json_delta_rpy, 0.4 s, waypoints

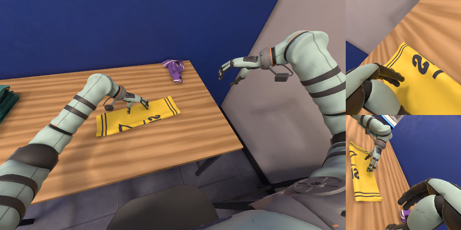R 466 -335 1051, 16 18 -97, 65 72 24, 36, tips 13 15 104, 18 63 105, 4 64 106. L 558 31 861, 0 0 -100, -12 99 0, 80, tips 12 7 104, 18 -85 105, 3 -86 105. Base. Head -15 45. Camera 148 -23 1339, 57 -18 -80, -26 -97 4

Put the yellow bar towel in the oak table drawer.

{"right": {"position": {"x": -0.5, "y": 0.3, "z": -0.8}, "thumb": {"thumb_x": -0.2, "thumb_y": -0.4, "thumb_z": 0.0}, "index": {"index_x": 0.0, "index_y": -0.3, "index_z": 0.0}, "middle": {"middle_x": 0.0, "middle_y": -0.6, "middle_z": -0.1}}, "left": {"position": {"x": -0.3, "y": 1.6, "z": -27.0}, "grip": 0.98, "thumb": {"thumb_x": 0.1, "thumb_y": 0.0, "thumb_z": 0.2}, "index": {"index_x": -0.1, "index_y": 0.5, "index_z": 0.0}, "middle": {"middle_x": 0.0, "middle_y": -0.2, "middle_z": 0.0}}, "head": {"pan": 0.1, "tilt": 0.0}}
